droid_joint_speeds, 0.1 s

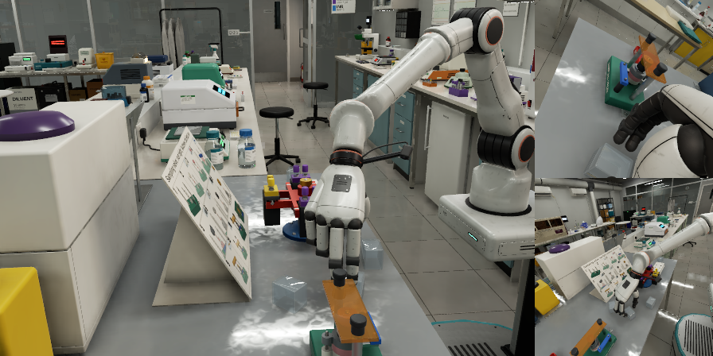R joints -27 26 93 27 44 -75, 601 387 915, -1 0 -100, 42 91 -1, 48, tips 21 33 177, 34 101 179, 9 102 178, -14 57 94, -30 55 85. Torso joints 449. Base. Camera 839 1198 1374, -10 -94 -31, -99 11 -2

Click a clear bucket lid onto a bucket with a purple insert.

[0.00, 0.07, 0.04, 0.13, -0.10, -0.10, 0.71, 0.001, 0.016, 0.000, 0.000, -0.031, 0.000, 0.000, -0.019, 0.000, 0.000, 0.000, 0.000, 0.000, 0.000, 0.000, 0.001, 0.000, 0.000, 0.00]
